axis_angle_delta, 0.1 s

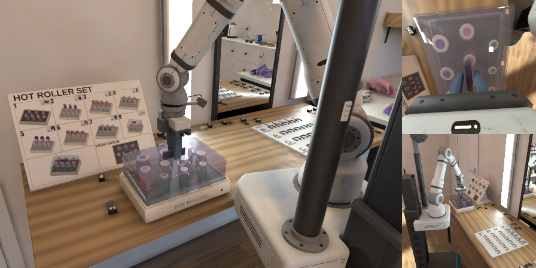R 294 351 130, 0 -1 -100, -95 -32 0, 25. Base. Camera -446 467 533, 88 -23 -41, -24 -97 3

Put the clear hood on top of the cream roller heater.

position: 0.0 0.0 0.2; rotation: 0.86 -0.03 -0.51 0.2
base: 0.0 0.0 0.0
